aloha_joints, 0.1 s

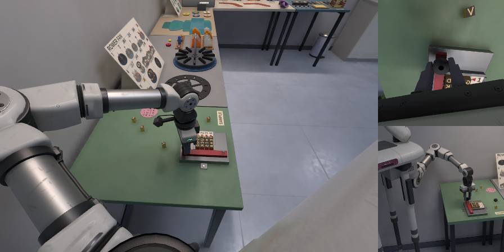R joints -26 110 98 122 76 73 -167, 579 -229 60, -1 0 -100, 96 -26 -1, 29. Torso joints 580. Base. Camera 239 -41 573, 60 -35 -72, -51 -86 0
[-0.457, 1.926, 1.709, 2.126, 1.319, 1.277, -2.907, 0.27, 0.580, 0.000, 0.000, 0.000]

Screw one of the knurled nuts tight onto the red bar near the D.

[-0.453, 1.920, 1.720, 2.127, 1.331, 1.270, -2.911, 0.22, 0.580, 0.000, 0.000, 0.000]
